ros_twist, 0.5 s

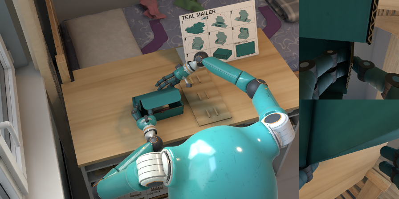R 613 10 890, 10 74 -66, -38 64 67, 83, tips 0 -51 146, 12 49 146, -12 49 147. L 525 161 907, 100 0 -2, 0 100 -3, 0, tips 0 8 144, 12 -5 145, -12 -7 146. Base. Camera -652 422 2374, 62 -16 -76, -29 -96 -3

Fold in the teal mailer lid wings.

right_twist: {linear: {x: 0.000, y: 0.000, z: 0.000}, angular: {x: 0.00, y: 0.00, z: 0.00}}
right_gripper: {position: 0.083}
right_thumb: {thumb_x: 0.000, thumb_y: 0.000, thumb_z: 0.000}
right_index: {index_x: 0.000, index_y: 0.000, index_z: 0.000}
right_middle: {middle_x: 0.000, middle_y: 0.000, middle_z: 0.000}
left_twist: {linear: {x: -0.027, y: -0.004, z: -0.004}, angular: {x: 0.01, y: 0.01, z: 0.11}}
left_gripper: {position: 0.002}
left_thumb: {thumb_x: 0.000, thumb_y: 0.044, thumb_z: 0.021}
left_index: {index_x: 0.000, index_y: -0.045, index_z: 0.023}
left_middle: {middle_x: 0.000, middle_y: -0.041, middle_z: 0.018}
cmd_vel: {linear: {x: 0.000, y: 0.000}, angular: {z: 0.000}}
